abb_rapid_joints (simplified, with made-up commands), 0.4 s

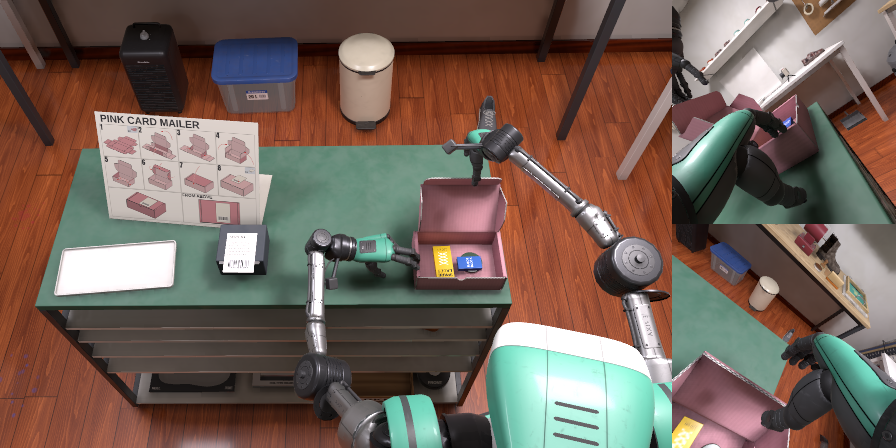R joints 108 8 -89 47 72 -73 44, 698 -41 1093, -2 0 -100, 100 -5 -2, 75, tips 15 1 124, 21 92 126, 4 92 126, -13 93 122, -28 94 108. L joints 51 28 -26 58 108 -90 -86, 549 142 889, -3 -55 -84, 5 84 -55, 81, tips 15 -1 124, 24 -96 125, 6 -97 125, -10 -40 66, -22 -39 59. Torso joints 252. Base. Camera -192 322 2237, 55 -2 -83, -7 -100 -2
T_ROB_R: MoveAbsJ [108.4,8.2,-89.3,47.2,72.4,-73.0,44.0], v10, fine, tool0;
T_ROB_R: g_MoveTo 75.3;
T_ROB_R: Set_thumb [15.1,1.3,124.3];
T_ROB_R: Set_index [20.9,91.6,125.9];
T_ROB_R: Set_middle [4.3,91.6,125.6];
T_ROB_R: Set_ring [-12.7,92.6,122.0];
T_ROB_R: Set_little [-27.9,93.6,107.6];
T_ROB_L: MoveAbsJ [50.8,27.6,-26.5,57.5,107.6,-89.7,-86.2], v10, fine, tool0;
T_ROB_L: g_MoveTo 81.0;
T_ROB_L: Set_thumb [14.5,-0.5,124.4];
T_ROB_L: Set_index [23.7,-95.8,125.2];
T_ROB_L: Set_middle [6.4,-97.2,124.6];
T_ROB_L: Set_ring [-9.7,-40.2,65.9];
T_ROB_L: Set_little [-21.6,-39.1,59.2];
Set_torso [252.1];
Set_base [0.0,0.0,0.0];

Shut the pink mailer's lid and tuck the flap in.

T_ROB_R: MoveAbsJ [103.1,3.3,-89.3,42.4,71.0,-73.7,46.9], v200, fine, tool0;
T_ROB_R: g_MoveTo 75.2;
T_ROB_R: Set_thumb [15.2,1.4,124.4];
T_ROB_R: Set_index [20.8,91.8,125.9];
T_ROB_R: Set_middle [4.4,91.7,125.7];
T_ROB_R: Set_ring [-12.7,92.8,122.0];
T_ROB_R: Set_little [-27.8,93.6,107.7];
T_ROB_L: MoveAbsJ [50.7,27.5,-27.1,57.5,106.7,-89.4,-86.1], v20, fine, tool0;
T_ROB_L: g_MoveTo 64.2;
T_ROB_L: Set_thumb [14.6,-0.6,124.4];
T_ROB_L: Set_index [23.5,-89.0,125.5];
T_ROB_L: Set_middle [6.1,-86.3,125.7];
T_ROB_L: Set_ring [-9.7,-40.3,65.9];
T_ROB_L: Set_little [-21.0,-38.9,58.4];
Set_base [0.0,0.1,0.0];
